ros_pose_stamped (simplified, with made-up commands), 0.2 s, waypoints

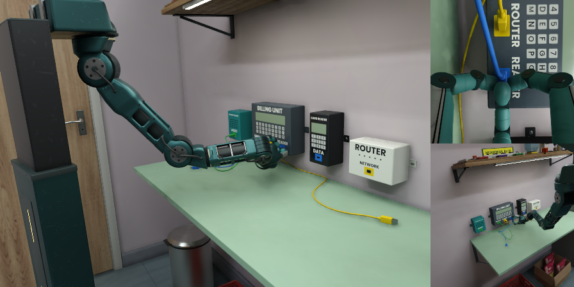R 679 -193 96, 97 23 1, 11 -50 86, 10, tips 0 -14 137, 13 8 136, 9 -5 121. Base. Camera -344 -996 420, 64 74 -22, 75 -66 -6
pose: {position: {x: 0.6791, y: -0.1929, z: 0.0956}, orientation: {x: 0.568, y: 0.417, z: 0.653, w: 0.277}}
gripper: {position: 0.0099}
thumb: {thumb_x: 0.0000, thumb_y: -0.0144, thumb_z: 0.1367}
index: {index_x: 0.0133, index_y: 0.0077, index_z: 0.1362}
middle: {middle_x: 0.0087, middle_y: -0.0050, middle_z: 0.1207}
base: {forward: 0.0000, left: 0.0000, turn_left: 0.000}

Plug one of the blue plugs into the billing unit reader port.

pose: {position: {x: 0.6842, y: -0.1959, z: 0.0956}, orientation: {x: 0.569, y: 0.415, z: 0.653, w: 0.279}}
gripper: {position: 0.0000}
thumb: {thumb_x: 0.0000, thumb_y: 0.0059, thumb_z: 0.1192}
index: {index_x: -0.0108, index_y: -0.0094, index_z: 0.1099}
middle: {middle_x: 0.0111, middle_y: -0.0062, middle_z: 0.1203}
